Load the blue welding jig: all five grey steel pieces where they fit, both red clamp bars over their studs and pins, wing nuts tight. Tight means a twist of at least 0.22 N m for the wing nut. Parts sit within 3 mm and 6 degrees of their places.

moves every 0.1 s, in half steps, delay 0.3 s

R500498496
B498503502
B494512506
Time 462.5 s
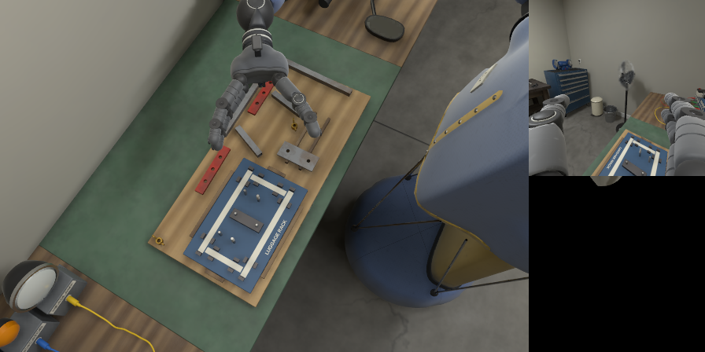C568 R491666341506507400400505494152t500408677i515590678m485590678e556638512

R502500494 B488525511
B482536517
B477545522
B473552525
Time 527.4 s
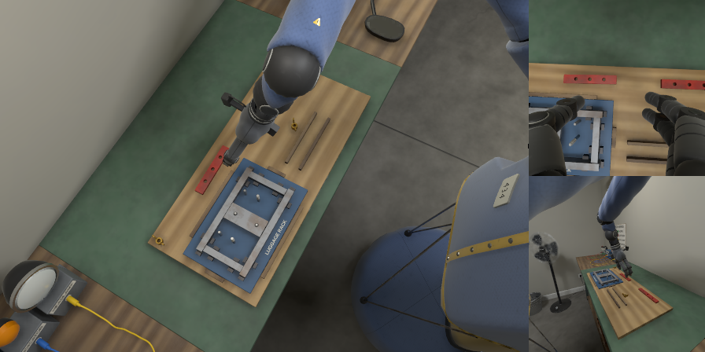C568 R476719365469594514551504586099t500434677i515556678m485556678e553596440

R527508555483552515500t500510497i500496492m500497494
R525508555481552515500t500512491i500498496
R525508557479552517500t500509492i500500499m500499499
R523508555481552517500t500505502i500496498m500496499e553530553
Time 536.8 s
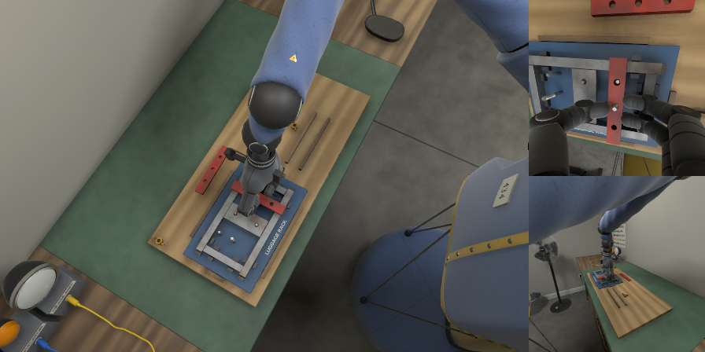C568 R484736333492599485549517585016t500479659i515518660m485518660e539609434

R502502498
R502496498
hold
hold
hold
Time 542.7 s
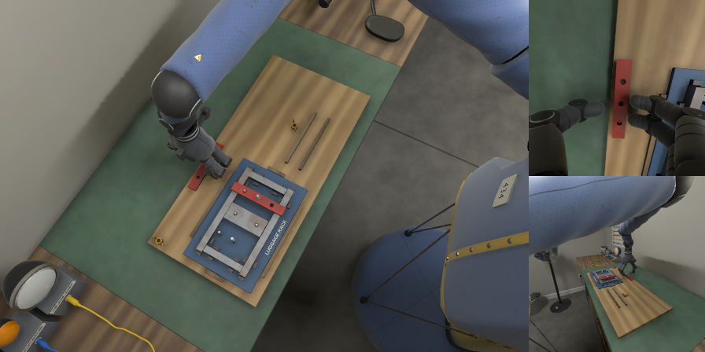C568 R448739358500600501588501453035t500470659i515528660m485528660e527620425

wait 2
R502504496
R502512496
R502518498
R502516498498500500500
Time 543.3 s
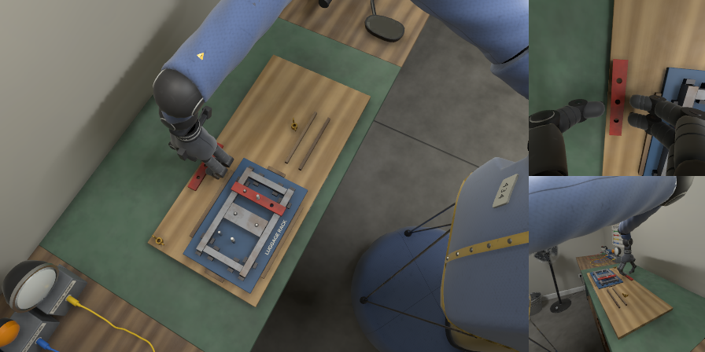C568 R448738358500600501588501453035t500470659i515528660m485528660e528619425

R502518498
R502518496
R502512496
hold
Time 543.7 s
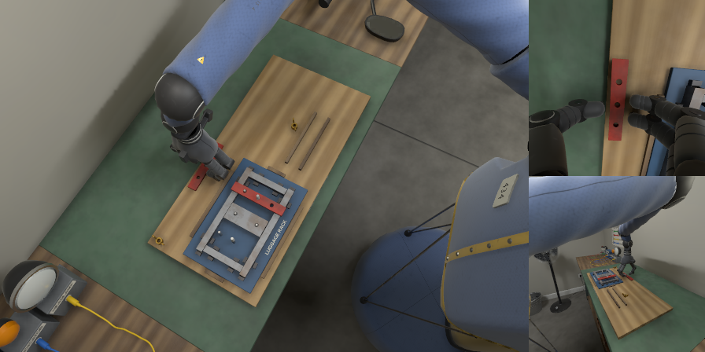C568 R449742358500600500588500453035t500470659i515528660m485528660e527622425

Rt500504500i500497501m500497501
Rt500505500i500496501m500496501
hold
Rt500499499i500496500m500495500
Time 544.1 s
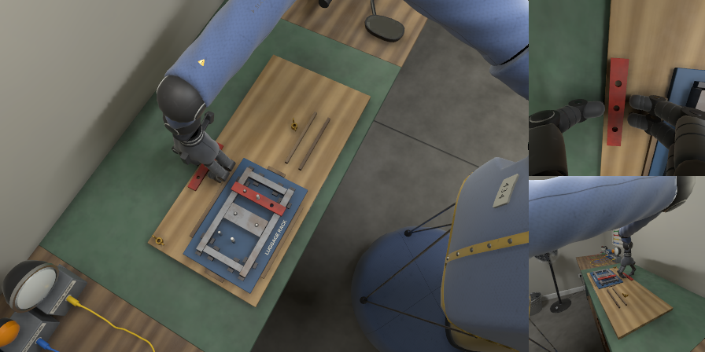C568 R449744357500600500588500453034t500470659i515527659m485527659e527624426

Ri500495500m500495500
hold
Ri500496501m500496501
Ri500496501m500496501
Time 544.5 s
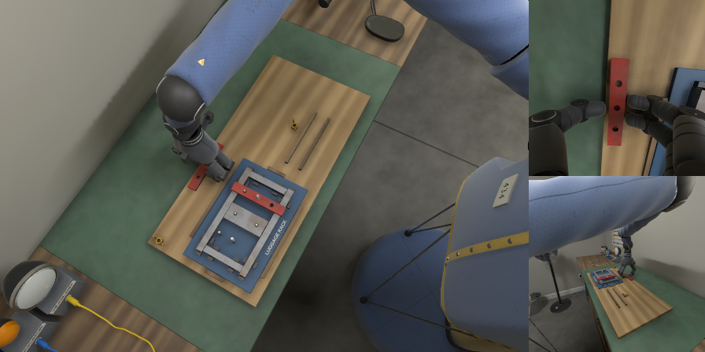C568 R449744358500600500588500453029t500472659i515524660m485524660e527624426

Ri500496500m500496500
Ri500495500m500499500
Rt500505499i500498499m500498499
Rt500510496i500495497m500494497
Rt500515494i500491496m500490496
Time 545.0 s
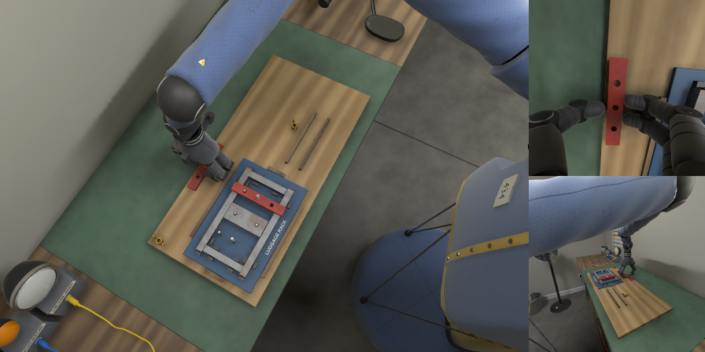C568 R449744357500600500588500453025t500471658i515519660m485519660e527624426

Rt500515493i500491495m500490495
R504498496t500516494i500491497m500491497
R504496496i500491497m500491497
R504494496
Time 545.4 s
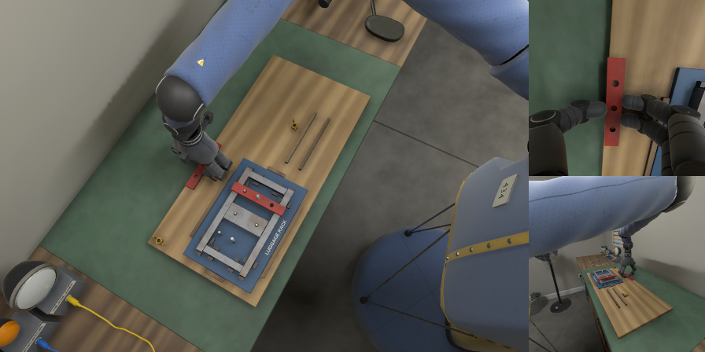C568 R448744358500600500588500453018t500474658i515515658m485515658e526624426

R504492496i500491496m500491496
R504492496t500515492m500491495
R504492496t500517492i500488495m500488495
R502492496
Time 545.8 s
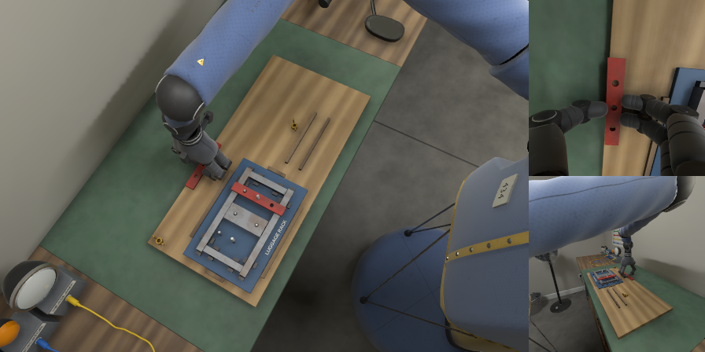C568 R448744358500600500588500453017t500475659i515515659m485515659e527623426

hold
R500492498
R502490498
R502488498
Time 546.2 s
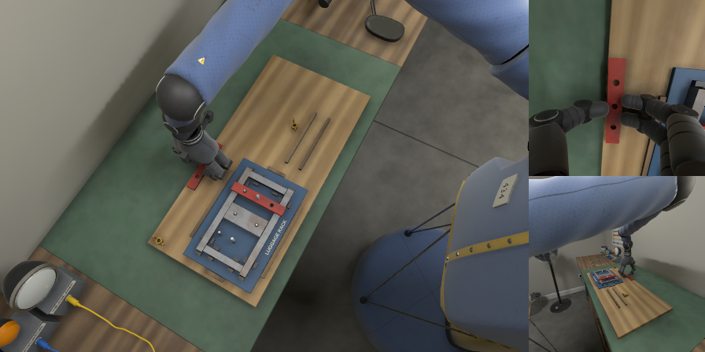C568 R449743357500600500588500453016t500477660i515515661m485515661e527623426

R502486498
R500482498
R500478498
R502478498e500488492
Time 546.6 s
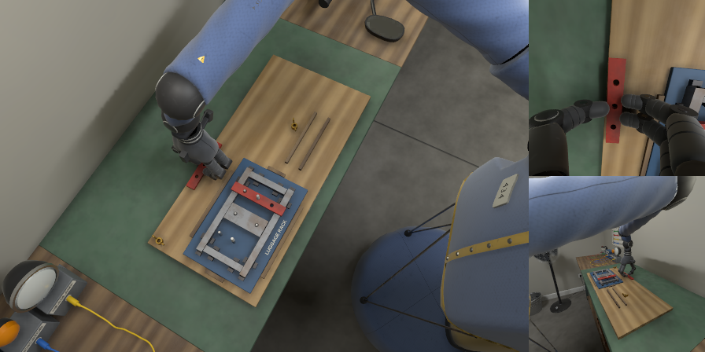C568 R449741357500600500588500453016t500477660i515515661m485515661e527622426

R502484498
hold
hold
hold
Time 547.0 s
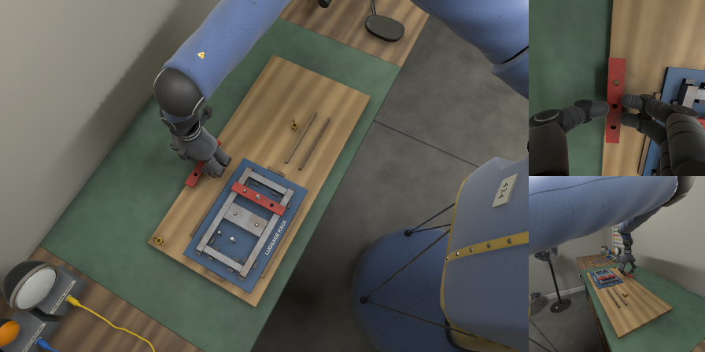C568 R449738357500600500588500453016t500477660i515515661m485515661e528620425

R507486486500490500500
R513474471500476500500
R521458449500458500500
R527448431498442502500
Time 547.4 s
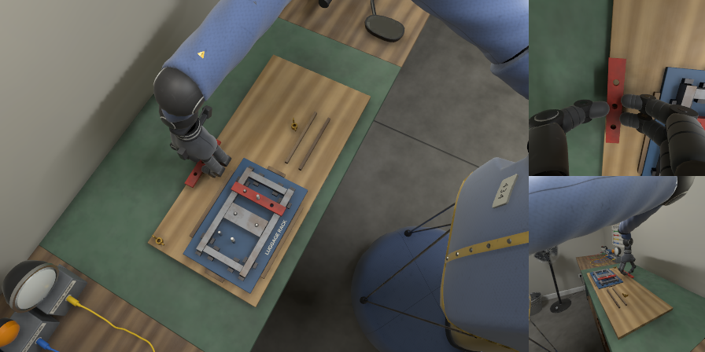C568 R449738357500600500588500453016t500477660i515515661m485515661e528619425

R532450417498430502500e498456464
R536462412498424502500e494458458
R537476408498422502500e492468458
R537490410498422502500e490478459
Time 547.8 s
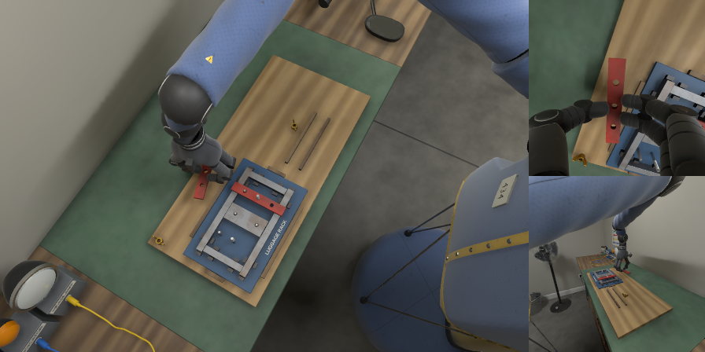C568 R452731348500600499598500479016t500477660i515515661m485515661e528613421

R536500412498422504500e486482457
R536504412496424504500e484486457
R536508416496428504500e484490457
R532510423498434504500
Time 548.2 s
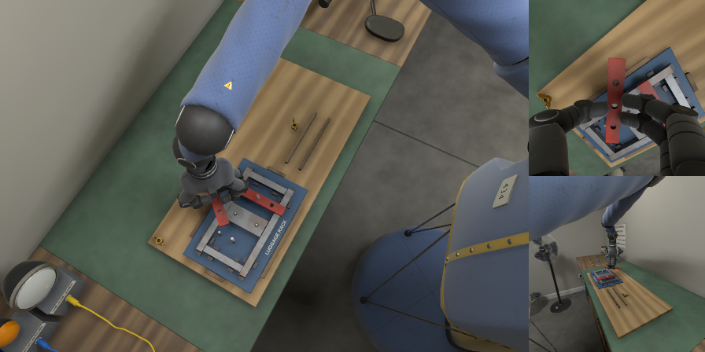C568 R461726328499600497591502542016t500477660i515515661m485515661e527605412

R525510441498450504500
R516506461498468502500
R509502480498484500500
hold
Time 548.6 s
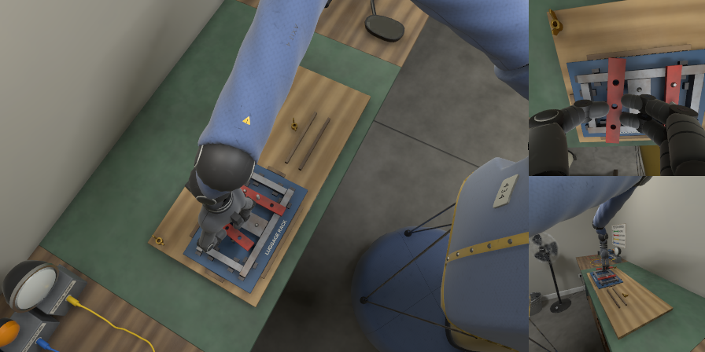C568 R468728311498600495558505581016t500477660i515515661m485515661e524601402

hold
hold
R504500498502500500500
R504504496504500498500
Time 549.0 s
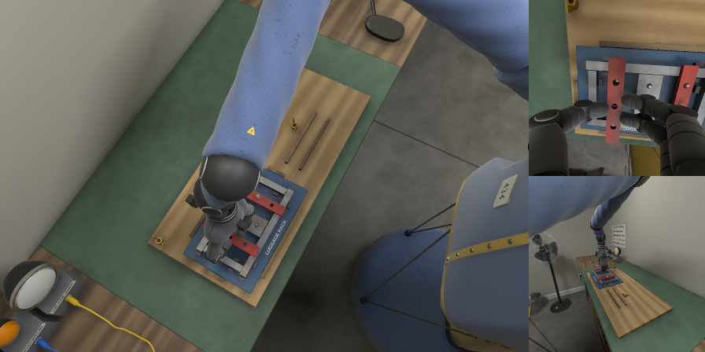C568 R469729307498600494550506587016t500477660i515515661m485515661e523601399

R504508496504500498500
R502508498
R502508498
R502508498
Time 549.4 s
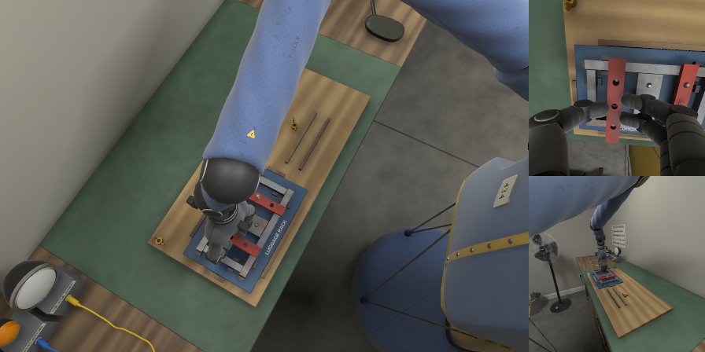C568 R470730307499600496550504587016t500477660i515515661m485515661e522601398

R502508498
R500508498
R500508498
R500508498
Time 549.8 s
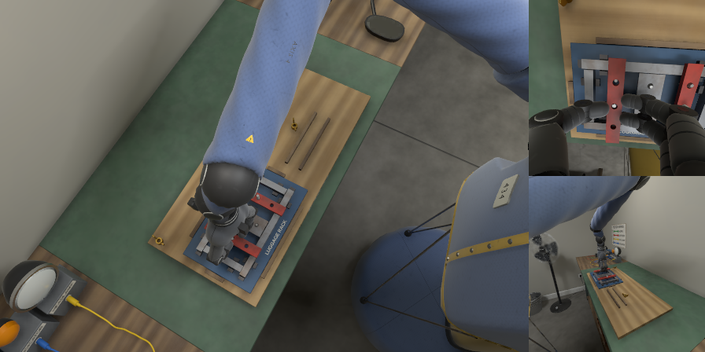C568 R470733307499600496550504587016t500477660i515515661m485515661e521603397

R502508498t500516489
R502508498
R502508498
R500508498
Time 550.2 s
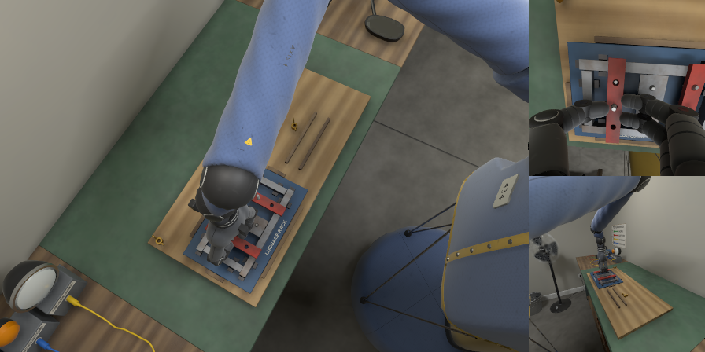C568 R470735307499600496550504587016t500477660i515515661m485515661e521604397

hold
R502496498
hold
hold
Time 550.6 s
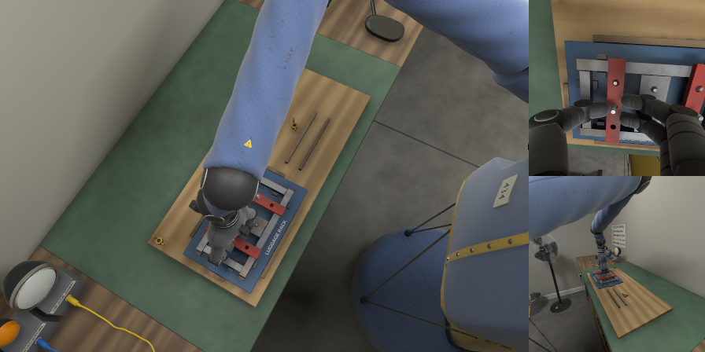C568 R470737307499600496550504587016t500477660i515515660m485515660e520605397

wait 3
R502498496t500512493i500492496m500491495
Rt500504498i500497499m500497499
Rt500499500i500501500m500501500
R500498498t500497500i500503500m500503500
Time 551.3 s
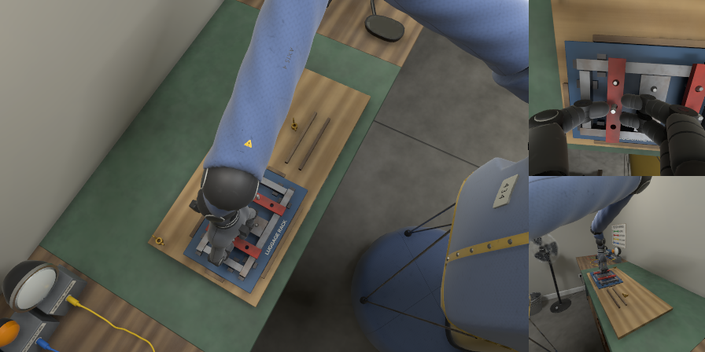C568 R470737307499600496550504587016t500477660i515515660m485515661e520605397

Rt500496500i500504500m500504500
Rt500495500i500506500m500506500
Rt500495500i500509500m500510500
Rt500498499
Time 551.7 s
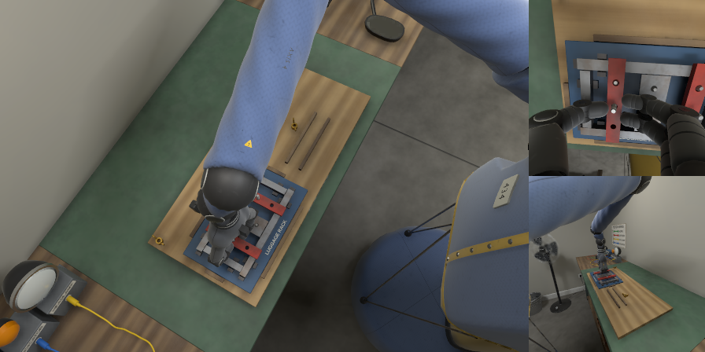C568 R470736307499600496550504587017t500476660i515516660m485516661e520605397

Rt500500499m500505500
Rm500501499
hold
hold
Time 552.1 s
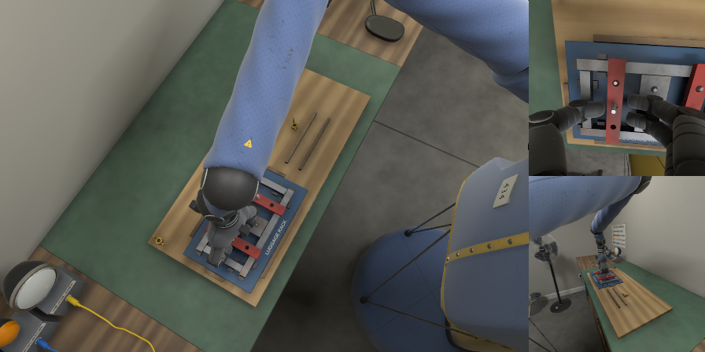C568 R470737307499600496550504587032t500471659i515525661m485526661e520605397

R502494498
R502478498
R492462498500500504500t500501500i500499499
R460460500497506518500t500503499i500497499m500498500
R424468502494510532500t500501500i500499500m500500501
R396482505492514544500t500503499i500498499m500498499
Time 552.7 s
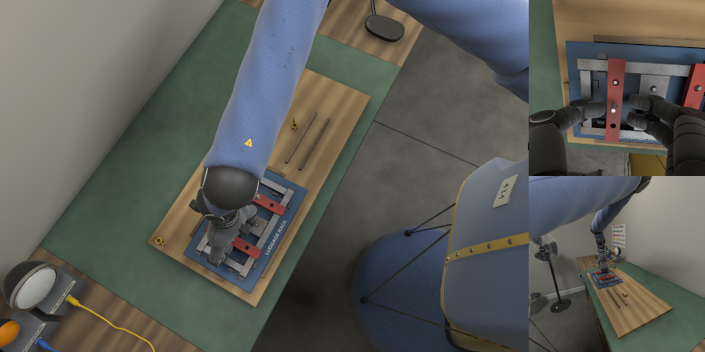C568 R470735307499600496550504587032t500471659i515526661m485526660e521604398

R382492502490514550500t500504499i500497499m500497499e499518522
R384498502490514550500t500501500i500499500m500499500e495526522
R400498503490512544500t500499501i500501501e493532522
R428500502490510534500e495532524
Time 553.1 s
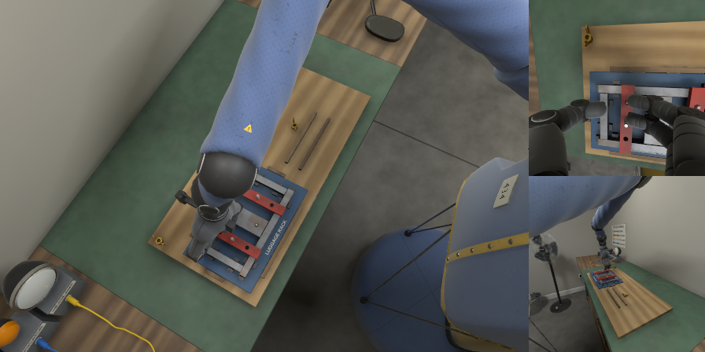C568 R455729308479598493553517583029t500473658i515525660m485525660e523603401

R454498502493506524500e495524516
R478498499
hold
R500500496500500504500
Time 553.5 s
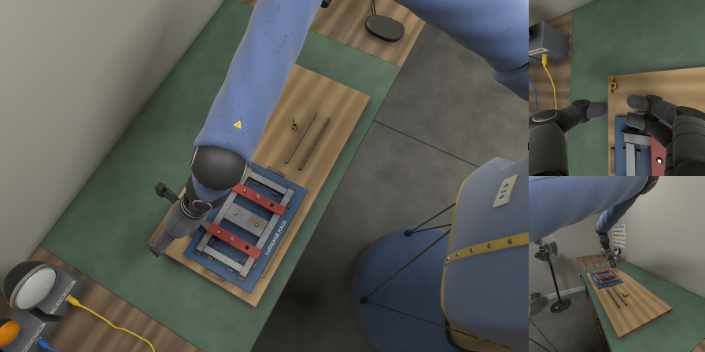C568 R433729309452587490552538577027t500474658i515524660m485524660e522608404

R500498498
hold
R500500498500500498500
R496506496503500488500
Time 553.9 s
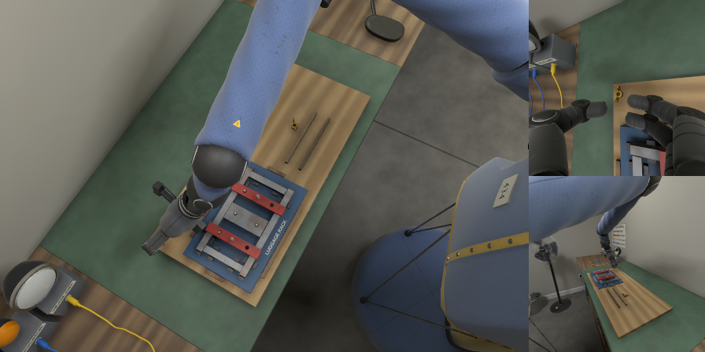C568 R430729309447584489551542575027t500474659i515524660m485524660e521609405

R488512495505500476500
R478518495510500462500
R472524493512500451500
R470526493513500447500
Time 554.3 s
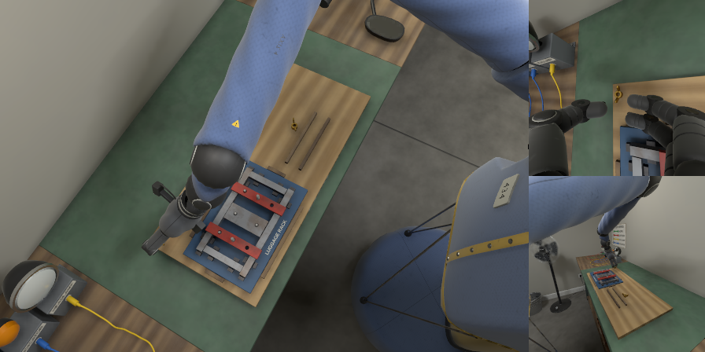C568 R430729309448585489551541575027t500474659i515524660m485524660e521609404

R472528493511500448500
R480532493508500460500
R490536494505500476500
R496530496505500488500
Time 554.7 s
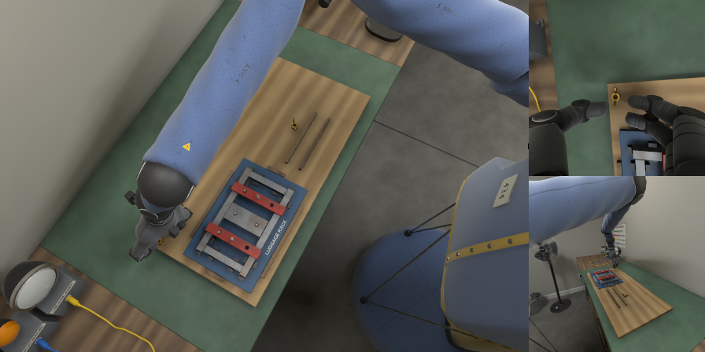C568 R425735309479598496561516578028t500474659i515524660m485524660e513613387

R500522500t500504500i500496500m500497500
R500510500t500505500i500495500m500495500
Rt500505500i500495500m500495500
Rt500503500i500495500m500495500
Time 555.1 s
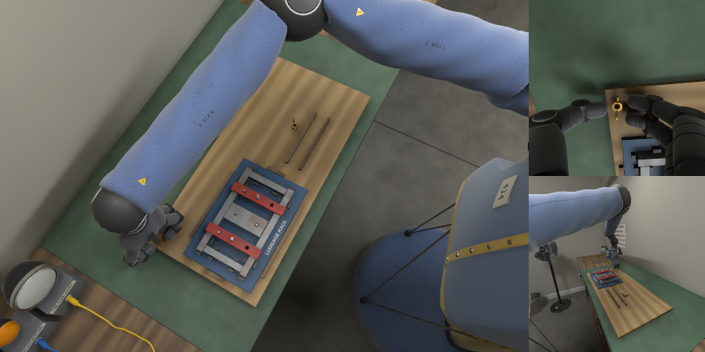C568 R423743308500600500562500578028t500474659i515524660m485524660e507620371

Rt500503500i500495500m500495500
Ri500495500m500495500
Rt500503500i500495500m500495500
Rt500504500i500495500m500495500
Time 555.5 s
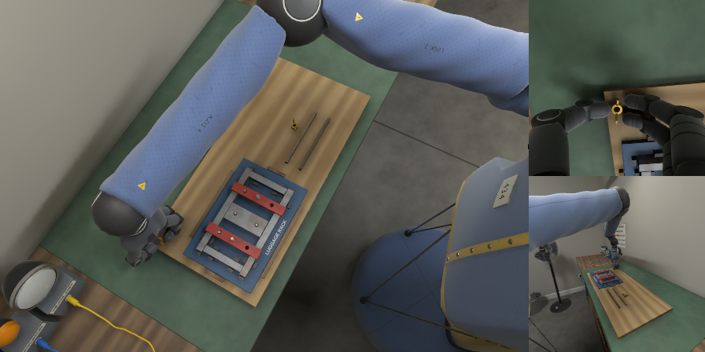C568 R423744308500600500562500578018t500479659i515520660m485520660e507621370

Rt500504500i500495500m500495500
Rt500504500i500495500m500495500
Rt500501499i500499499m500499499
Rt500504497i500497498m500497498
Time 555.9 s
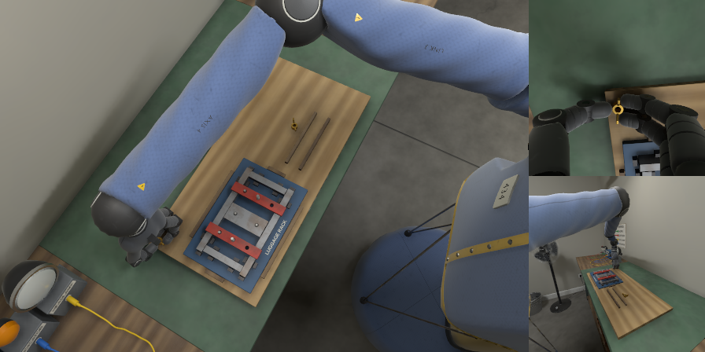C568 R422744308500600500562500578009t500481659i515514660m485513660e507621370

Rt500508495i500495496m500495496
Ri500494497m500494497
R502498498t500509496i500493497m500494497
R502488498
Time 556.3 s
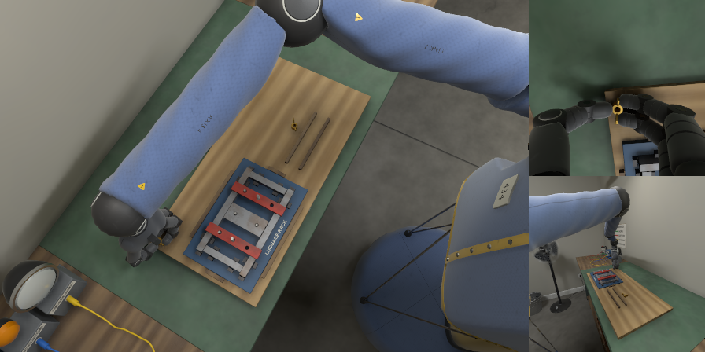C568 R422744308500600500562500578006t500482658i515512660m485511660e507621370

R502476498
R502466498m500493497
R502464498
R502476498
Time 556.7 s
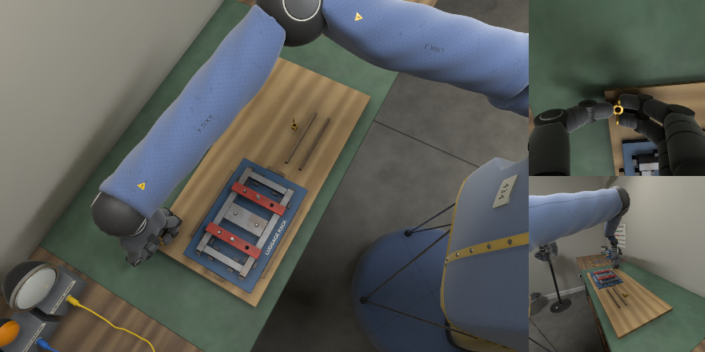C568 R423743308500600500562500578005t500484658i515512660m485511659e507621370

hold
hold
hold
hold
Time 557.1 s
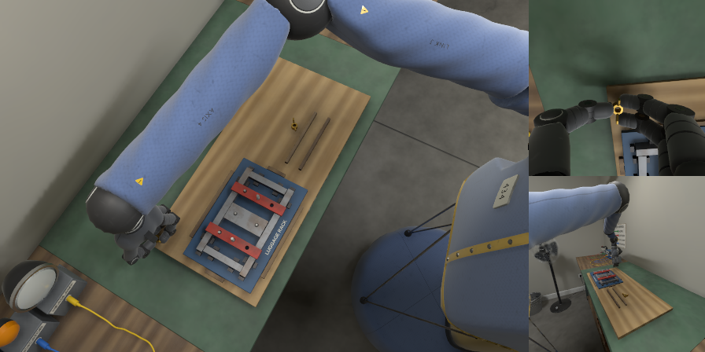C568 R423737308500600500562500578005t500484658i515512660m485511660e508617371

R516486499500490500500
R532474498500476500500
R554458497500458502500e525448521
R574452496500444500500e535434528
R590458496500432500500e538432532
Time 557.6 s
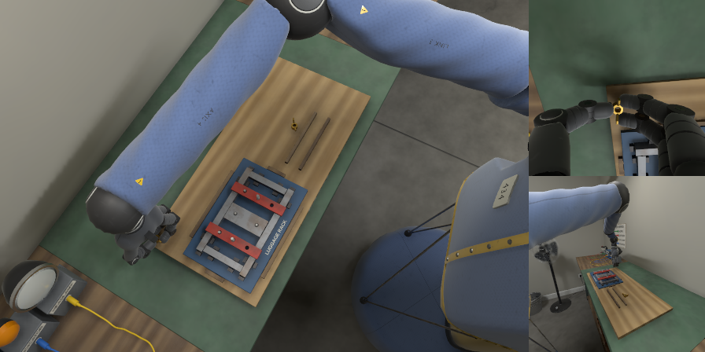C568 R424737308500600500560500580005t500484658i515512660m485511660e508616371

R600470497500424500500e540436534
R604484495500420498500e539444530
R602494495500420498500e535452524
R596504495500426498500
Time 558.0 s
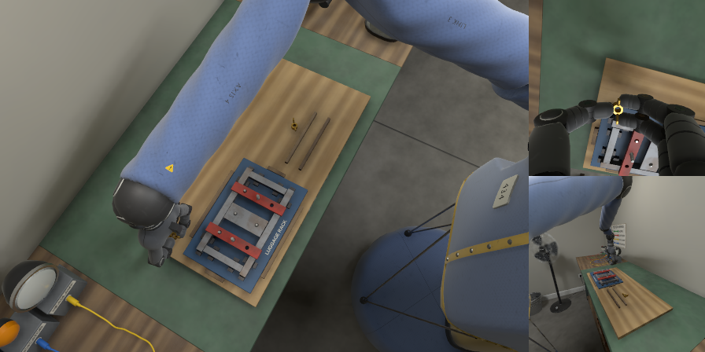C568 R435729307499600500533500595005t500484658i515512660m485511660e516602377

R588510494500432498500
R566514495500448498500
R544516496500466498500
R522510497500484498500
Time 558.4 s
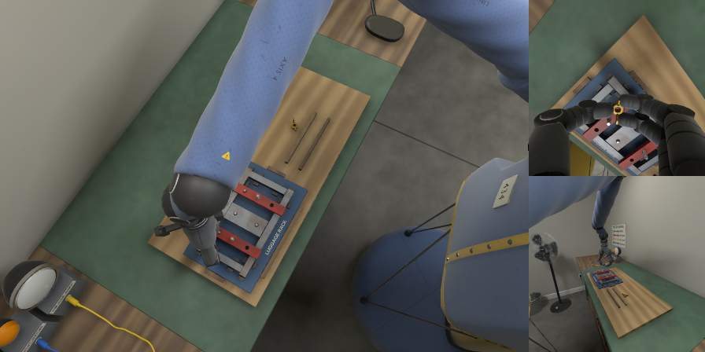C568 R459727307498600500470499595005t500484658i515512660m485511660e524591383

hold
hold
hold
R500500498
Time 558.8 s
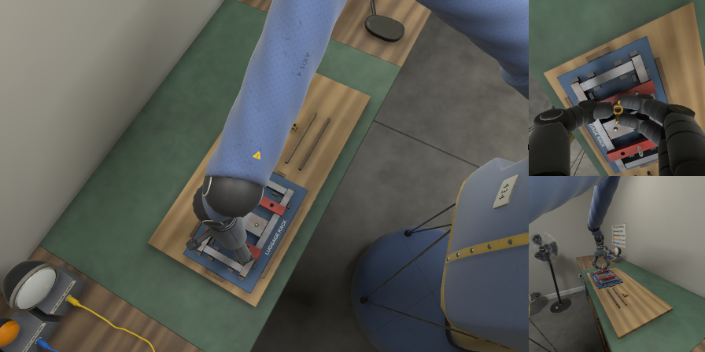C568 R469730306498600500445499583005t500484658i515512660m485511660e526588384

R500506498
R500510498498500500500
R502510498
R502508500
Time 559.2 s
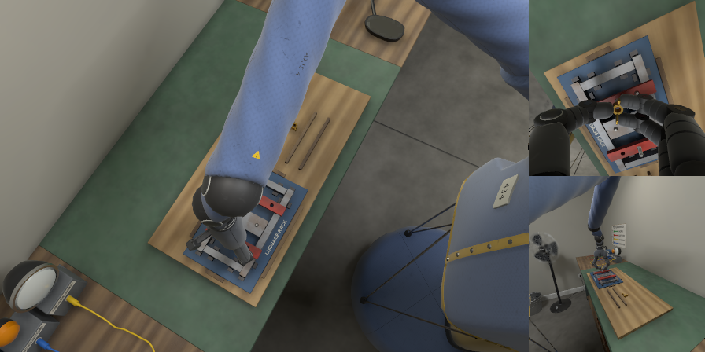C568 R469731306499600500445499584005t500484658i515512660m485511660e526588384

R502510498
R502510496
R502510496t500507497i500492496
R500508498
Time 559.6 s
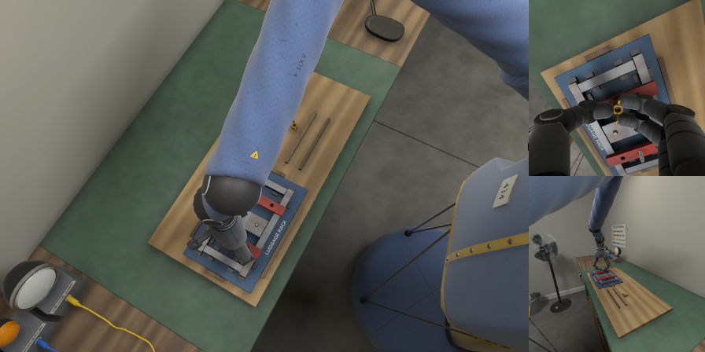C568 R469733307499600499445500584005t500484658i515512660m485511660e525590385

R502498498
hold
hold
hold
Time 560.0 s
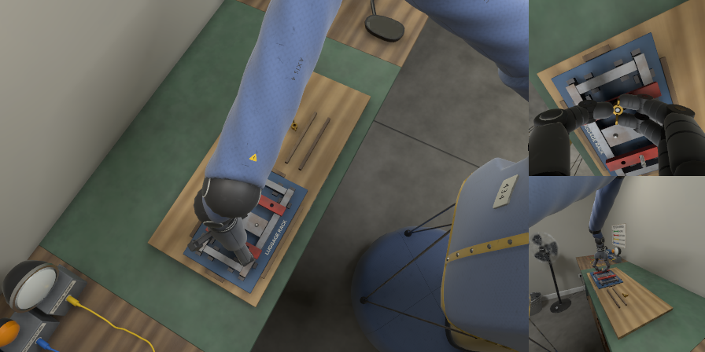C568 R469735306499600499445500584005t500484658i515511659m485511659e524591385

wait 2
Ri500493496m500494497
R502496498t500504498i500497498m500497498
Rt500499500i500500501m500500501
R502494498t500498500i500501500m500501500
R502492498t500497500i500503500m500503500
R502490498t500496500i500504499m500504499
R500488498t500492500i500510500m500511500
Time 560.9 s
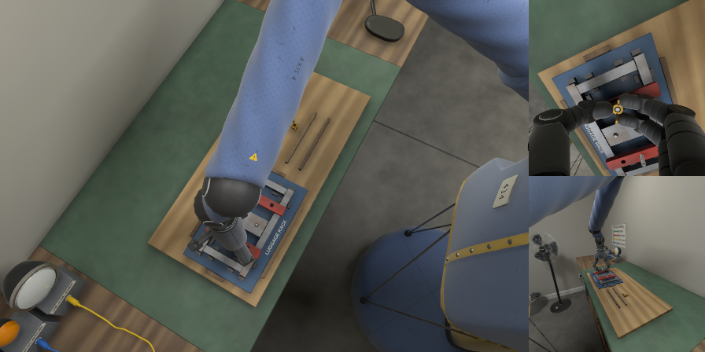C568 R469734306499600499445500584007t500482659i515512660m485512660e524591385

R500488498t500485500i500517500m500518500
R500490498502500498500t500483506i500523509m500523509
R500490496t500480516i500519516m500519516
R500488496t500485516
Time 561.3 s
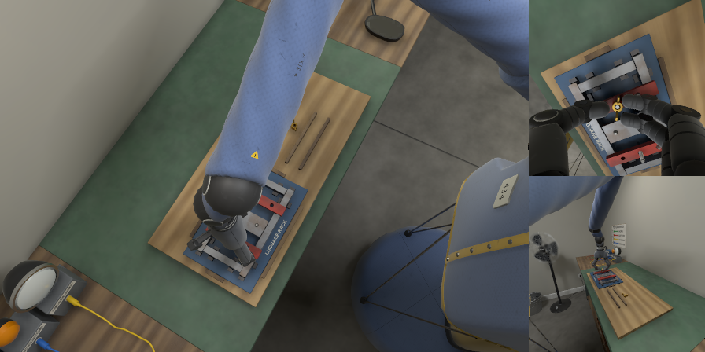C568 R469733306499600499445500584017t500478659i515517660m485517660e525590385

R502488498
R502488498t500497504i500506504m500506504
R500488498
R500488498
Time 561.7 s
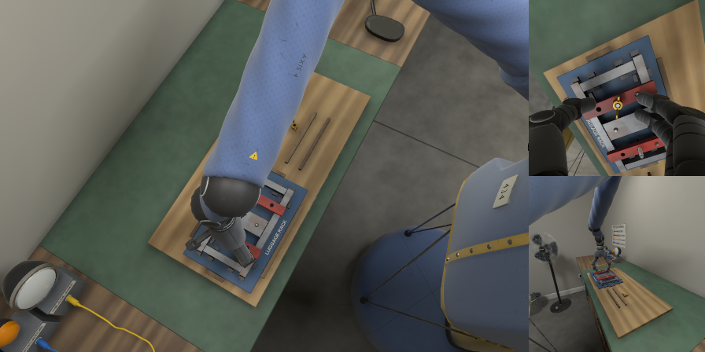C568 R469731306500600500445500584066t500453674i515542675m485542675e525589384

hold
hold
hold
R486496505
